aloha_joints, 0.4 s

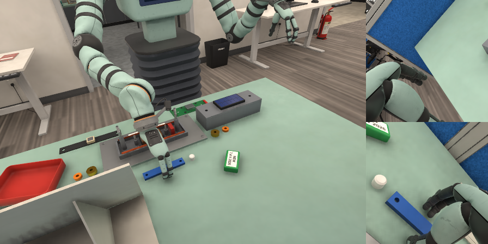R joints 47 28 -41 52 46 -54 45, 628 -233 862, 0 0 -100, 100 -1 0, 44, tips 13 11 104, 17 69 105, 3 65 105. L joints 17 17 18 128 74 -139 53, 413 329 1054, 0 0 -100, -100 0 0, 81, tips 13 10 103, 18 -89 104, 3 -90 105. Torso joints 359. Base. Camera 1010 -301 1293, -75 27 -60, 40 91 -9
[0.296, 0.298, 0.318, 2.228, 1.295, -2.432, 0.933, 1.00, 0.013, 0.010, 0.103, 0.018, -0.089, 0.104, 0.003, -0.090, 0.105, 0.823, 0.481, -0.710, 0.905, 0.807, -0.938, 0.788, 0.54, 0.013, 0.011, 0.104, 0.017, 0.069, 0.105, 0.003, 0.065, 0.105, 0.359, 0.000, 0.000, 0.000]

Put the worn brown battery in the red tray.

[0.297, 0.299, 0.319, 2.233, 1.305, -2.442, 0.942, 1.00, 0.013, 0.010, 0.103, 0.018, -0.089, 0.104, 0.003, -0.090, 0.105, 0.769, 0.600, -0.692, 1.215, 0.862, -1.156, 0.950, 0.43, 0.013, 0.013, 0.104, 0.018, 0.066, 0.105, 0.003, 0.065, 0.105, 0.358, 0.000, 0.000, 0.000]
